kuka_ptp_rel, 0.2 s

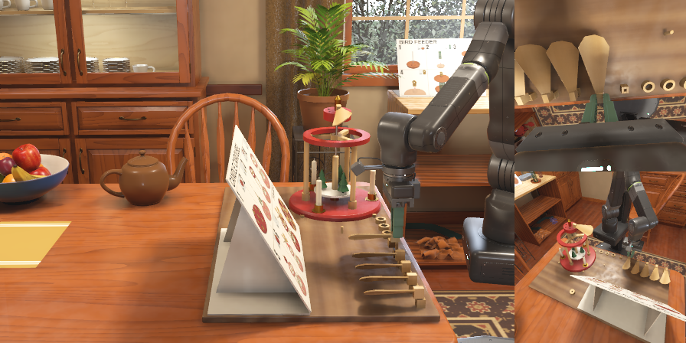R joints -56 30 91 2 60 44, 360 343 840, -3 0 -100, 20 -98 -1, 11. Torso joints 308. Base. Camera 375 1691 1382, 21 -93 -29, -98 -21 -1

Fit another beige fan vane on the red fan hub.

PTP_REL {A1 0.96, A2 -3.24, A3 -2.30, A4 0.05, A5 5.51, A6 3.89}
GRIP(0.0)
